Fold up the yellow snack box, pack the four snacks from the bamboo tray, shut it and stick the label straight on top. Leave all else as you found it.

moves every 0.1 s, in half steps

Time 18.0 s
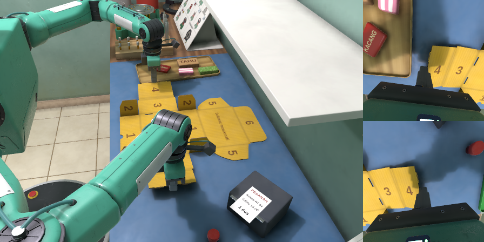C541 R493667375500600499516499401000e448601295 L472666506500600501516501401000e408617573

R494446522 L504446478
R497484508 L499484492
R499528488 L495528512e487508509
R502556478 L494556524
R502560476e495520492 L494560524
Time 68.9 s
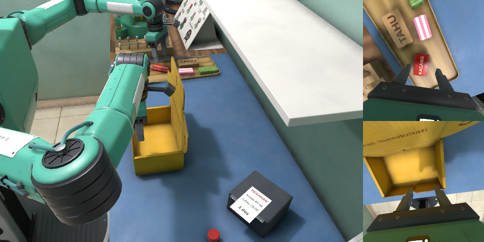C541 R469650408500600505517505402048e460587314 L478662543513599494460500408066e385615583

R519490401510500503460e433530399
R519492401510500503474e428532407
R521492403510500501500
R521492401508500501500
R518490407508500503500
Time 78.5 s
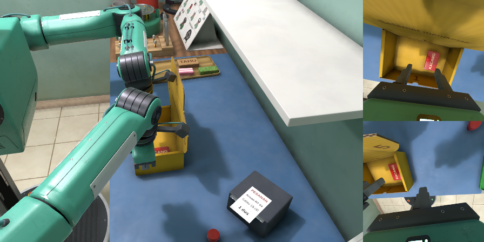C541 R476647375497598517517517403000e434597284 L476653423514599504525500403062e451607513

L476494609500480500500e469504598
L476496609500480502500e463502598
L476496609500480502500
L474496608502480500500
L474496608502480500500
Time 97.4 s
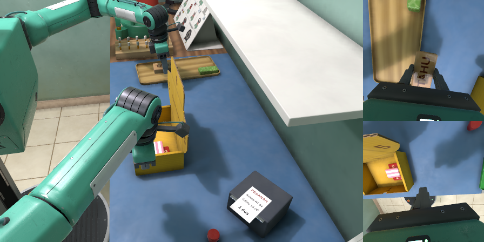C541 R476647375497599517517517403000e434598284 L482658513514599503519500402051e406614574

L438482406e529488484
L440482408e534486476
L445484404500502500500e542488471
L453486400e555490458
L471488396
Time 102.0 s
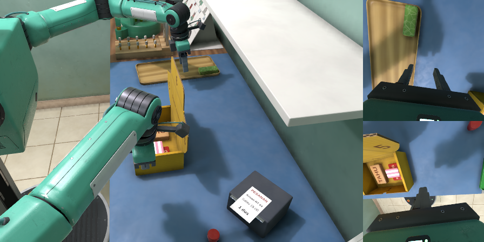C541 R476647375497599517517517403000e434598284 L505657519513599503521500402055e418612566

L581506568e532504472
L582506568e538502467
L584506568e543500459
L584508568e549500451
L576506561500498498500
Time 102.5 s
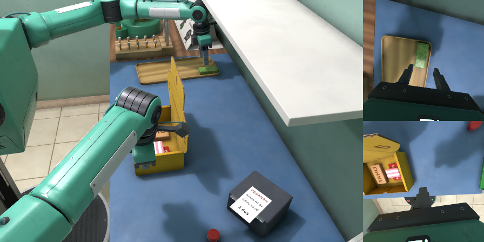C541 R476647375497599517517517403000e434598284 L526659537513599503521500402055e427613557

L548502537
L517498513
L500496500502500498500
L498496498
hold
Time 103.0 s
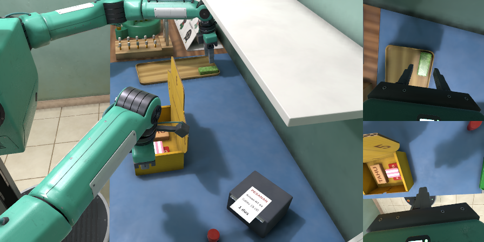C541 R476647375497599517517517403000e434598284 L531660540514599503522500402055e431613552

hold
hold
hold
L498534498500500500497
L498568498500500500496
L498572498500500500497
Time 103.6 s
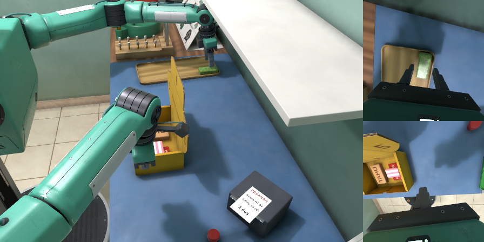C541 R476647375497599517517517403000e434598284 L531664539514599504522500402051e431616552

L498546500
L496520506
L493506514
L493500520
L493500520
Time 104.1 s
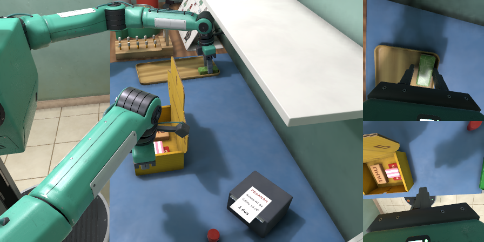C541 R476647375497599517517517403000e434598284 L530673542514599504522500402049e430620553

L495504514
L496508504
L498506500
hold
hold
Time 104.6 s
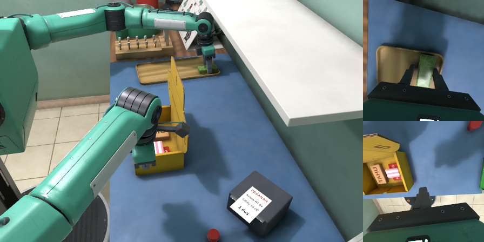C541 R476647375497599517517517403000e434598284 L530675543514599504522500402049e429620554

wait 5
L496502502
L496504502500500500497e504496496
L498504502
L498500500
L498500498500500500497
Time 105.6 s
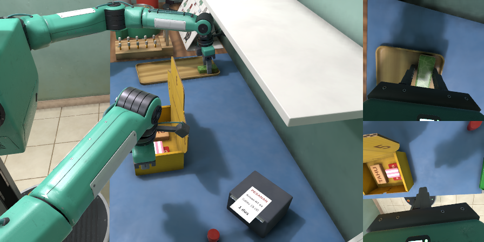C541 R476647375497599517517517403000e434598284 L530675544514599504522500402046e429620554

L498498500
L498498500500500500497
hold
L498498500500500500497
hold
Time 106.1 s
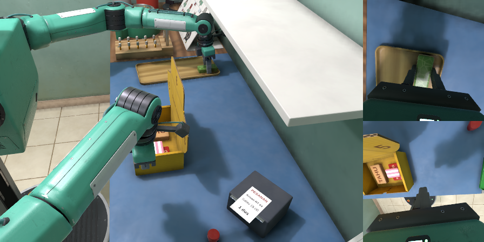C541 R476647375497599517517517403000e434598284 L530676543514599504522500402038e430620554

L498498500500500500497
hold
hold
L496492502
L498454502
L498420500
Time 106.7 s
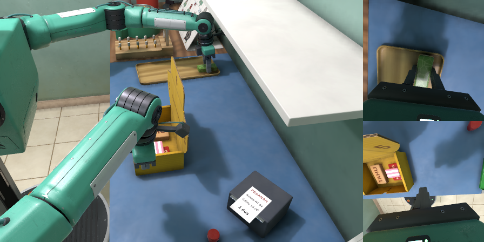C541 R476647375497599517517517403000e434598284 L530673544513599504522501402036e430619554

L498432498
L496472500
hold
hold
hold
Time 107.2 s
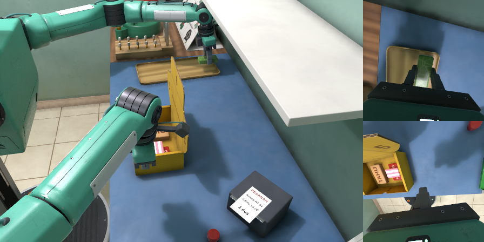C541 R476647375497599517517517403000e434598284 L530664543513599504522501402036e430615554

L464492469
L432486441
L415482426e453494547
L415482426498502500500
L417484426
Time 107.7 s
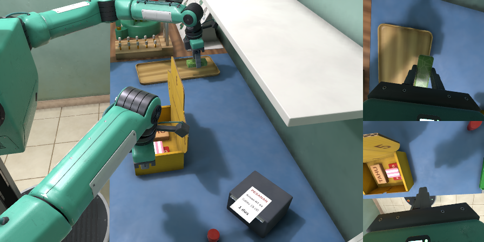C541 R476647375497599517517517403000e434598284 L515661530514599504521500402036e421614563

L415486426
L415484426
L415482426e483490515
L415482426
L415482426
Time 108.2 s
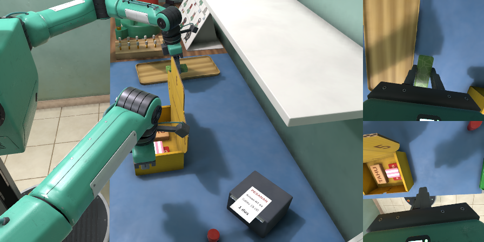C541 R476647375497599517517517403000e434598284 L494658511514599503521500402036e414613568

L415484426500502500500
L415482424
L417482424
L421484422498502502500e517492487
L432486415e532490474
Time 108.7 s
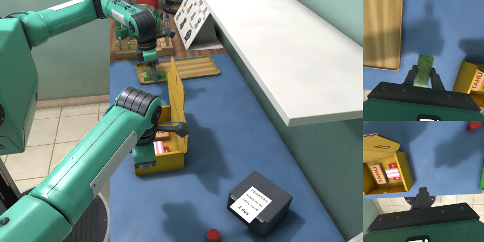C541 R476647375497599517517517403000e434598284 L473654491514599503520500402036e415612567

L450486406e549488459
L477492396e569490437
L503494392
L520496391
L524498391500502500500
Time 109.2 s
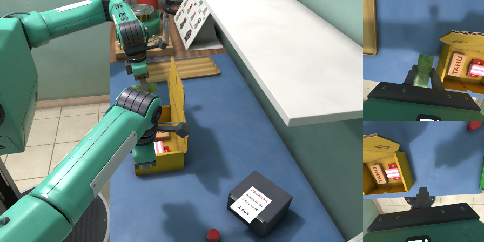C541 R476647375497599517517517403000e434597284 L469652465514599503519500402036e432609551

L525498394
L527500396e557492406
L525508399
L522522407
L514550441
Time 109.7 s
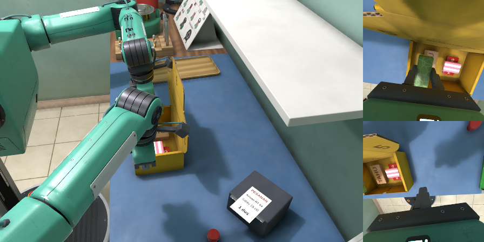C541 R476647375497599517517517403000e434598284 L476655438513599503519501402036e446609526

L506576474
L498572498
L498552502498502498514
L498524502
hold
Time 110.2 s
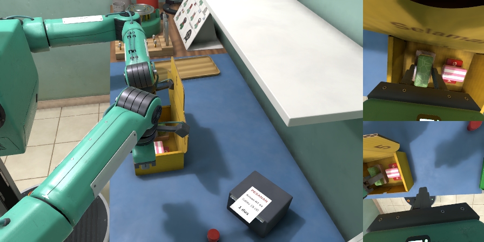C541 R476647375497599517517517403000e434598284 L477670434514599502518500402050e447618524

L498498502
hold
hold
hold
R509490509499490490540 L492456501
R521484517499482482540 L488416503500500500520e500454502
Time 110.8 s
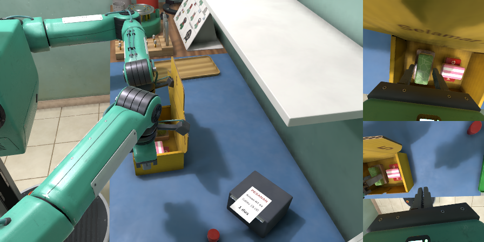C541 R478646376501599517522516404014e435598284 L476664434514599502518500402051e447616524

R527480522500476478540 L489402513500506496500e495444512
R529480522500476476540 L492418530501512492500e488454527
R528482524500476476526 L499440550499522488500e476472550
R528480524500476476500 L505450567499528486500e465478572
R526482524500478478500 L507460575499532484500
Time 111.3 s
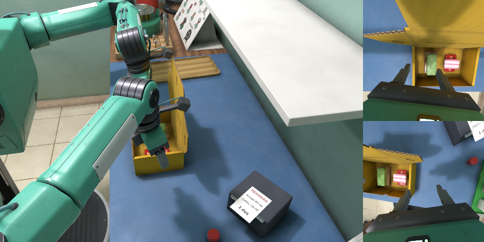C541 R485642382517597518544509411070e438595287 L476647446523597499501498400070e443606534

R529478522500478478500 L507460573499532482500
R529480522500476476500 L505460571499532482500
R531482520500476478500 L507462571499532484500
R545486521501476484500 L526468562499534486500
R558490524501474490500 L547476547501534490500
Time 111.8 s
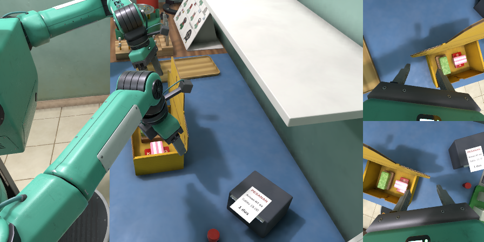C541 R495637387529593523563500422070e441594290 L480638463536593489471500404070e430605553

R558496538500470496500 L563488512500534494500
R545498547500472498500 L563496482500532498500
R524498534500482498500 L540500479500522500500e520498475
R505496512e511492513 L513498491e507496490
hold
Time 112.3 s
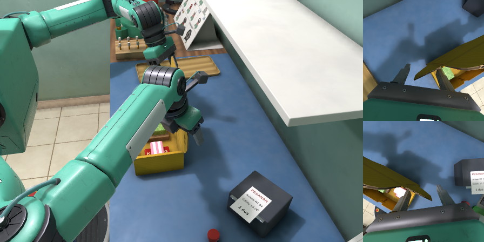C541 R504637394526592528575499434070e448594296 L491637461534592483453500412070e431606552

hold
hold
R500500502
hold
hold
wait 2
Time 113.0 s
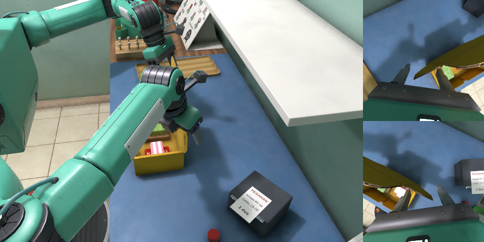C541 R503637394526592528575499434070e448593296 L491637461534592483454500411070e431606552

R495498512500500500490 L499498490500500498490
R490498521500500500477 L499498480500498498476
R485498517500506498500 L493498481500494498500
R482498505502512498484 L484498493500488498484
R476496498502524500500 L476498496500476498500
